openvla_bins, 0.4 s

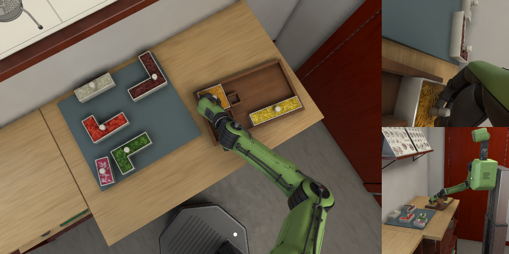R 82 -103 1048, 29 -55 78, -94 -33 12, 12, tips 15 30 124, 25 56 125, 6 58 126, -10 43 56. Base. Camera 1079, 0 -18 -98

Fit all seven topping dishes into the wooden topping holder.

128 128 126 128 128 128 54 129 118 130 129 134 129 129 136 130 128 128 128 128 128 128
